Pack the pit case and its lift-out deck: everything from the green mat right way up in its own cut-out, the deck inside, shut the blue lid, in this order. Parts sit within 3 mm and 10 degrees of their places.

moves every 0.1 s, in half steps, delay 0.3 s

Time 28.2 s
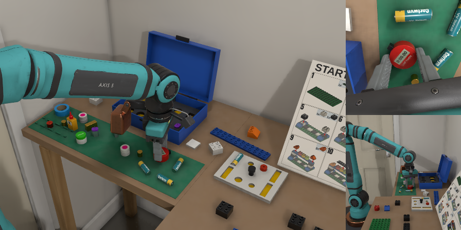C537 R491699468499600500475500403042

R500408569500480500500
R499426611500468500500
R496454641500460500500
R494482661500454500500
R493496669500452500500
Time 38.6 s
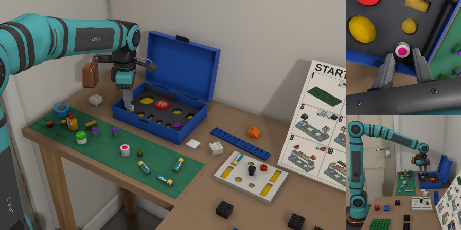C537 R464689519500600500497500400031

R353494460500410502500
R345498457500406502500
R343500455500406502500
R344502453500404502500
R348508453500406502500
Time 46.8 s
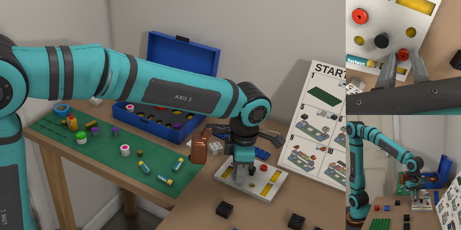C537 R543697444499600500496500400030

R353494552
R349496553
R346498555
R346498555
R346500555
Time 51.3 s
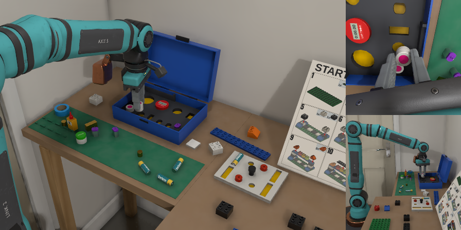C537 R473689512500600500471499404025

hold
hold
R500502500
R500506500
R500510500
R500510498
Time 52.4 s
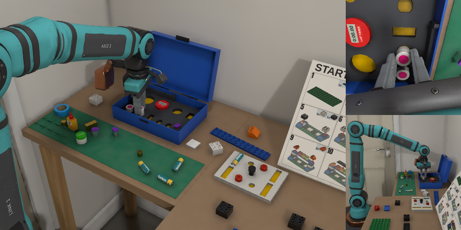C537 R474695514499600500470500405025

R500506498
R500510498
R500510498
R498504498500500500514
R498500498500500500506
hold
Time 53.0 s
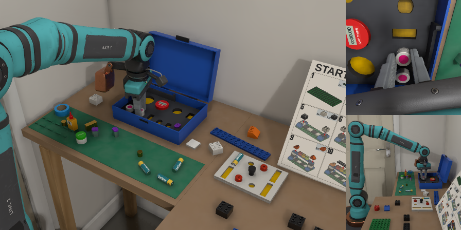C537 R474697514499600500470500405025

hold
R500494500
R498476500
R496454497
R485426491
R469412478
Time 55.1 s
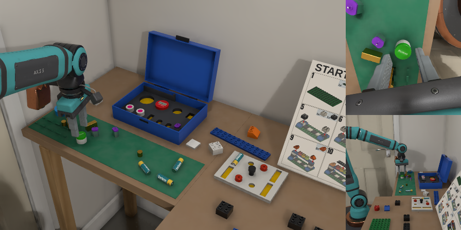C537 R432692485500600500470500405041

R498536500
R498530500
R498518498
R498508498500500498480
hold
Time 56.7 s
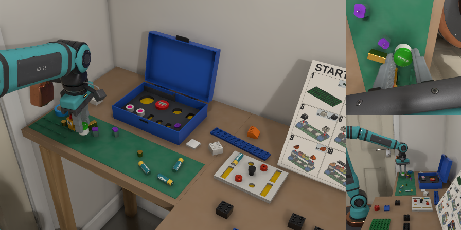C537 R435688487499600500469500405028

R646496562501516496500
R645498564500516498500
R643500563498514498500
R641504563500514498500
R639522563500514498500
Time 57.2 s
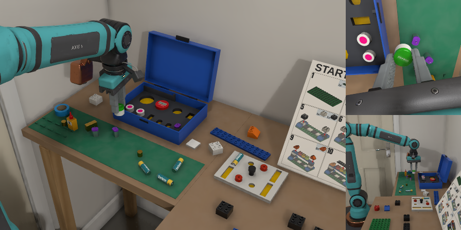C537 R462682500499600501459500409028

R634538560500514498500
R611550550500512498500
R581550534500508498500
R546534518
R519516507500502498500
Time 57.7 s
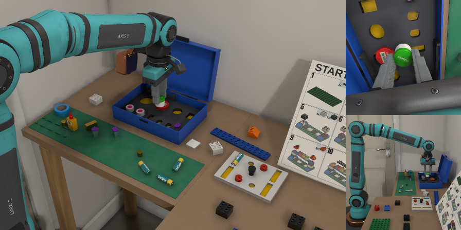C537 R492685513499600500450500413028

hold
hold
hold
R498504498
R498510498500502500500
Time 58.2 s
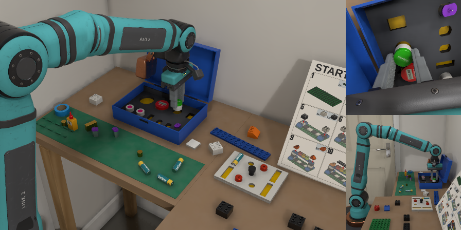C537 R503691518500600500447500415028

R498512498
R498512500
R498510500
R498510500
hold
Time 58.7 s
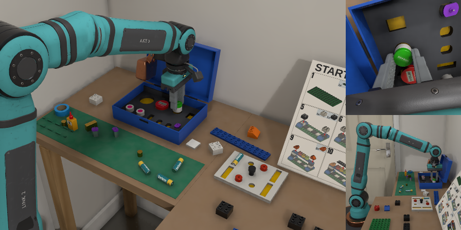C537 R503693518500600500446500416028

hold
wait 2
R500504498
R503510496
hold
R500504498500500500514
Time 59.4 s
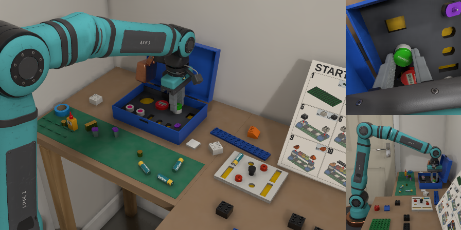C537 R503695518500600500446500416028

R500500498500500498506
hold
R498498498
R498494498500500500500
R498476498
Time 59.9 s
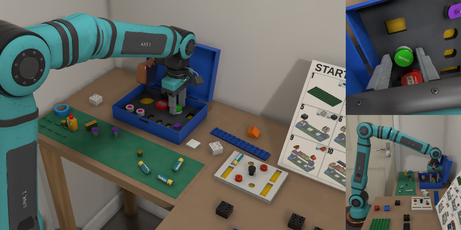C537 R503697518500600500446500416034

R497456495
R478446486500504500500
R452448473500510500500
R411466454500518500500
R381482439500526500491
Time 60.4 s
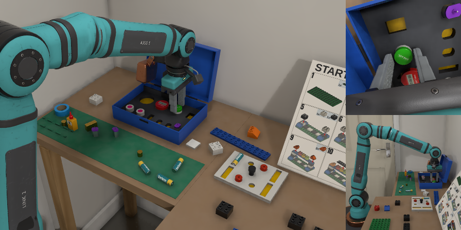C537 R503694518500600500446500416034

R361492425500530500500
R355496420500532500500
R355500420500530500500
R361504423500530502500
R385514436500524502500
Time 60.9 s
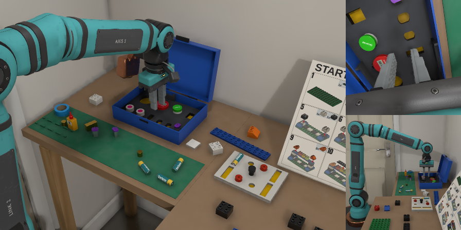C537 R485687508500600500435501424025

R419524453500518502500
R454522474
hold
hold
hold
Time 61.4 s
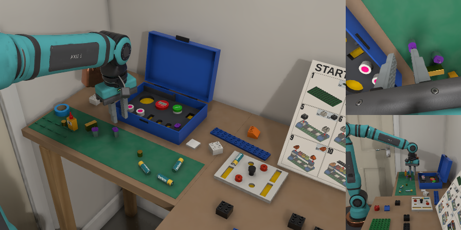C537 R459689494501600500421501438025

hold
R501516496
R501532496
R501540496
R500534498
R498520498
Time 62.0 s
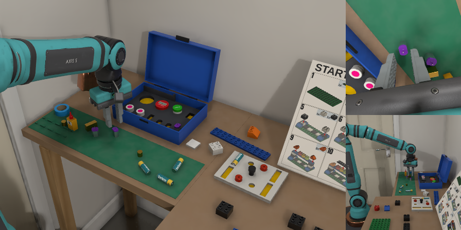C537 R456692492500600500420500440025

R498508498500500500482
hold
hold
hold
R502496498502502500500
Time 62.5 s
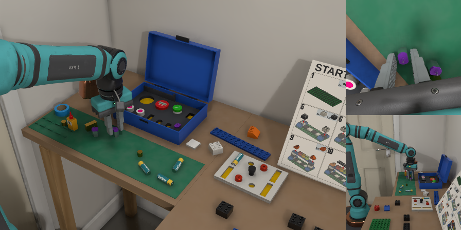C537 R456698492500600500420500440015

R514480500502514500500
R534460504500530500500
R565430509500558500500
R595410514500582500500
R617418518500602498500
R626448520498610498500
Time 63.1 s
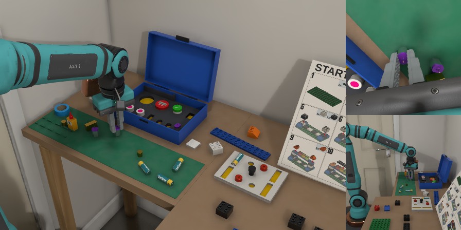C537 R458696492500600501416500445014

R628496522498612498500
R622532521498608498500
R599550517500586498500
R569550512500562498500
R537532506500534498500
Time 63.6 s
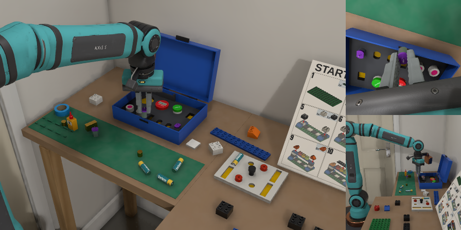C537 R481683496500600500401500513014

hold
hold
hold
hold
R500504500
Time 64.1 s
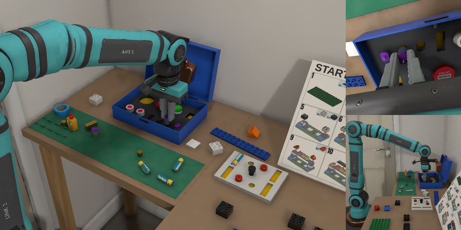C537 R496691499500600500416500554014

R500510500
R500512500
R500512498
R500510498
R500510498
R498508500
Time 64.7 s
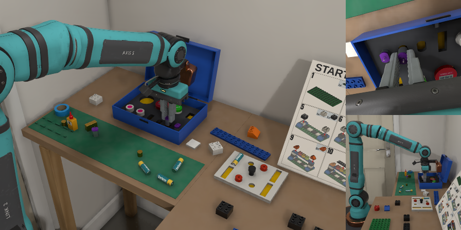C537 R496693499500600500416500554014

hold
hold
hold
hold
R500502498
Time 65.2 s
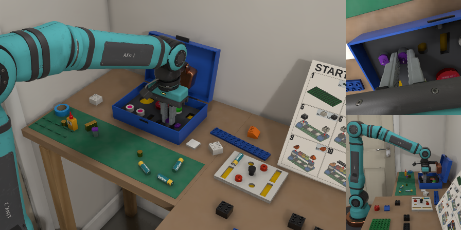C537 R496695499500600500416500554014

R498506498
R498508498
R498504498500500500515
R500500498500500500506
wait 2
R498496500
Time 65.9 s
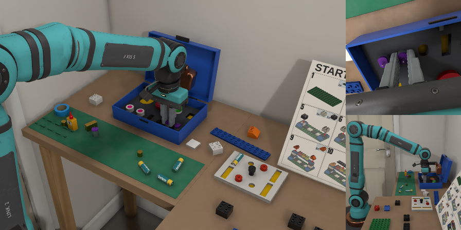C537 R496697499500600500416500554018

R496480499
R494460499
R490446498500504500500
R478446496500508500500
R446462493500522500500
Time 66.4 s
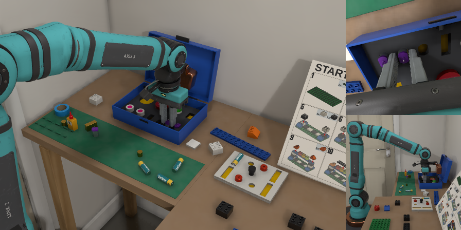C537 R496695499500600500416500554020

R411478487500536500506
R379492483500550500500
R361496482500558500500
R352500485500562500500
R349502484500562500500
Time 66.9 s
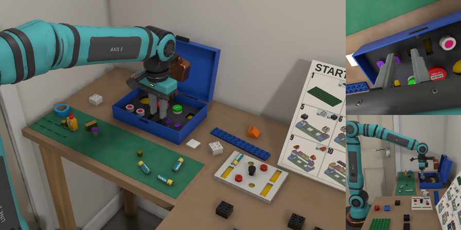C537 R486687498500600500424501565026

R349504482500562500500
R353508481502558500500
R381516484502548502500
R413522487502534502500
R453520492500518502500
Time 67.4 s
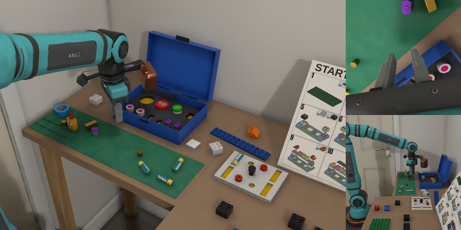C537 R455688495501600499461501592026

R478510496500508502500
hold
hold
hold
R498518498
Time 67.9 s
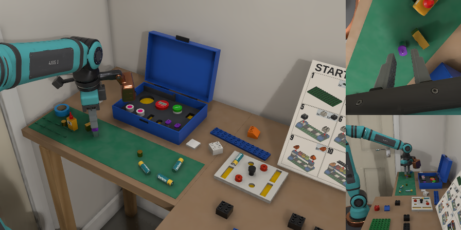C537 R441691493501600500479501598026

R499534496500502500500
R499542496
R499534496
R500522498
R500508498500500500482
hold
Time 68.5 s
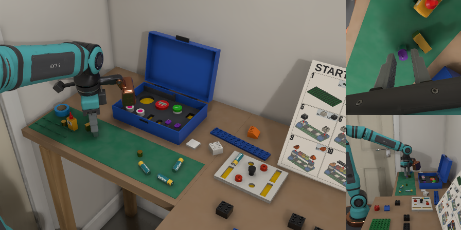C537 R441696493500600499480501598026

hold
hold
R502496500
R516482503500492500500
R535460508500482500500
R572430517500466500500
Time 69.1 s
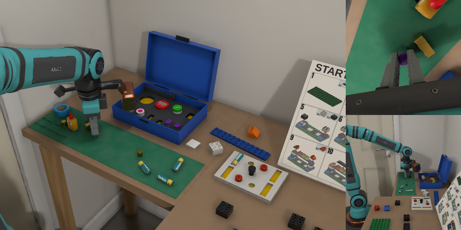C537 R441699492500600499480501598014

R606410522500450500500
R631420529500438500500
R643444531500432498500
R647472531500430498500
R645492529500432498500
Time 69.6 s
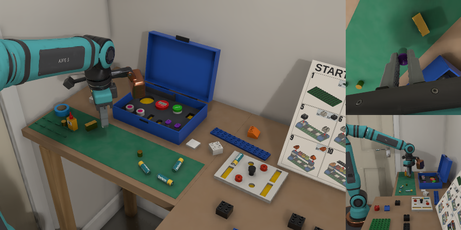C537 R451689495500600500464500593014

R625516526500440498500
R602538522500452498500
R563548513500468498500
R533546508
R510530502
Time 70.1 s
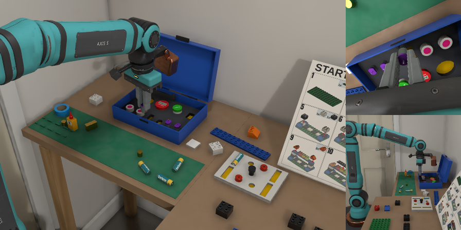C537 R480683502500600500424500565014

hold
hold
hold
R498506500
R498512500500498500500
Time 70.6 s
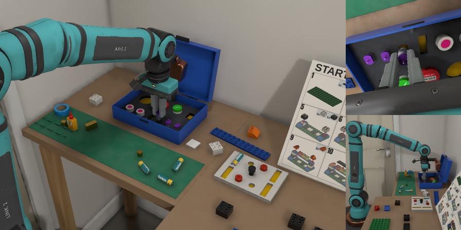C537 R489691504501600500416501554014

R498516500
R498514500
R498512498
R498510498
hold
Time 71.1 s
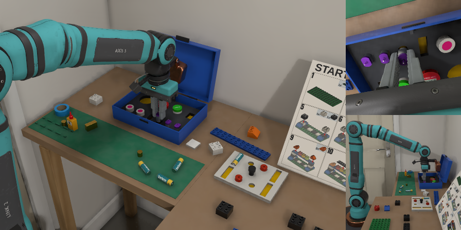C537 R489694504501600500415501553014

R498502500
hold
hold
hold
R500502498
R500506498
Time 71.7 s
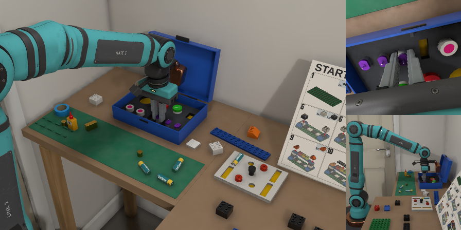C537 R489696504501600500415501553014

R500508498
R500504498500500500514
R500500498500500500506
hold
R498498500
R498494500
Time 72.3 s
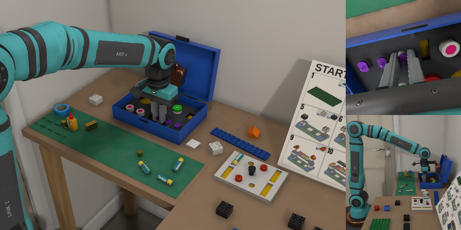C537 R489697504501600500415501553024

R498474500
R496452497
R480428497502504500500
R458418495500508500500
R416434494500516500500
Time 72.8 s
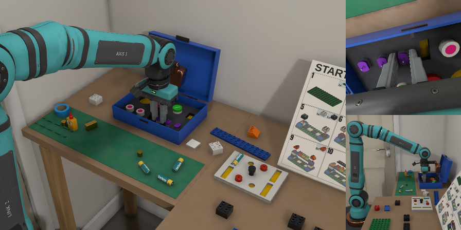C537 R489696504500600499415501553020

R378462491500522500505
R346486488500526500500
R334498488500528500500
R331518489500530500500
R339536492500528502500
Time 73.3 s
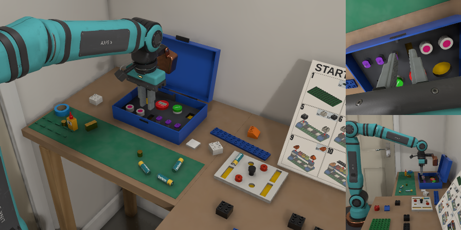C537 R477683503501600500420501560020

R367550493502524502500
R402552493502518502500
R444538494
hold
R492506499
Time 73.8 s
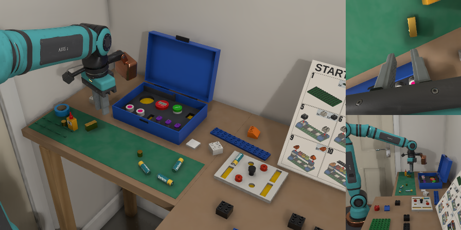C537 R444687501501600499433501575025

hold
hold
hold
R498516498
R497532495500502500500
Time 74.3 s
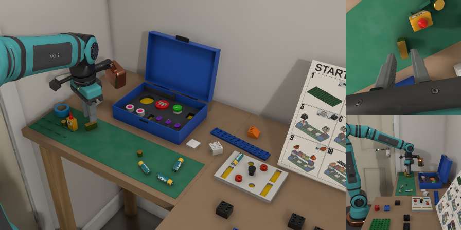C537 R437692501501600500437500578025

R495538495
R496532497
hold
R498508498500500500482
hold
hold
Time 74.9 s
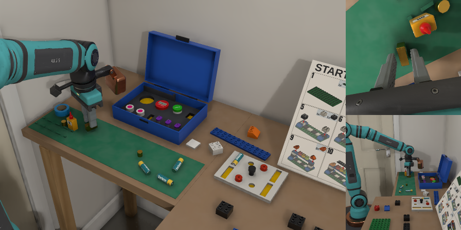C537 R436698501501600500437500578025

hold
R504494501
R522476504500496500500
R547450508500490500500
R587418515500480500500
R623402519500472500500
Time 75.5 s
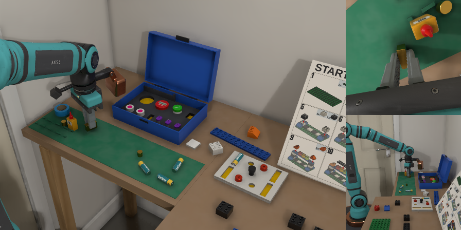C537 R436699500501600500437501578013

R650420524500468500500
R660456526500466498500
R652500526500468498500
R632530521500472498500
R593548514500482498500
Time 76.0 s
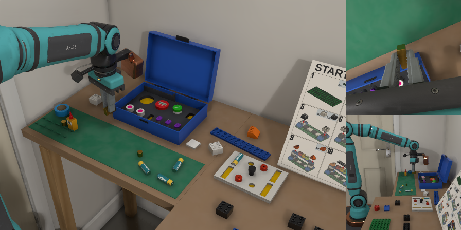C537 R455684504500600500427500568013

R554552505498490498500
R522538502
hold
hold
hold
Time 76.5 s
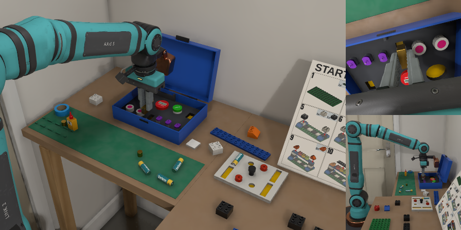C537 R480689509500600500416500554013

hold
R500506498
R500512498
R502514498
R500512500502502500500
R500510500
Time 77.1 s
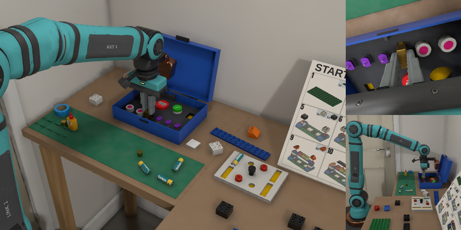C537 R481692509501600500416501554013

R500508500
R500506498500500500500
hold
hold
hold
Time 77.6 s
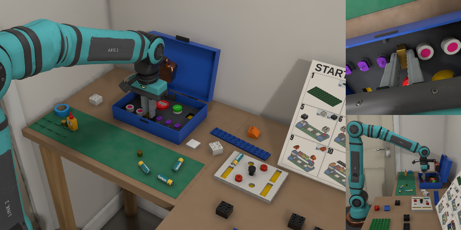C537 R481696509500600500416500555013

R500504500
R500508500
R500510500
R498506500500500500514
R498502498500500500506
hold
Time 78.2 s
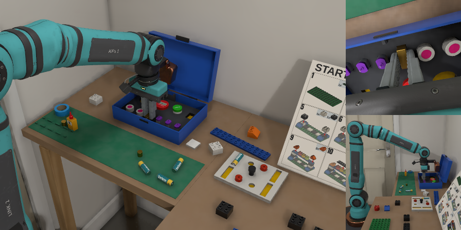C537 R481697509500600500416500554013

R500498498
R500494498
R500478498
R496456497
R486428498
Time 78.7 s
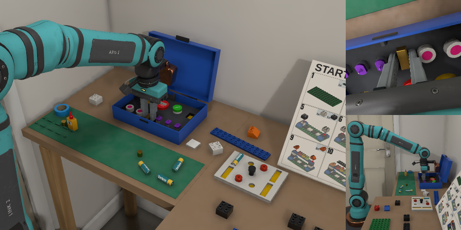C537 R481698509500600500416500554019

R468412497500502498500
R433428490500504500500
R397456484500508500520
R367482481500508500500
R351494480500510500500
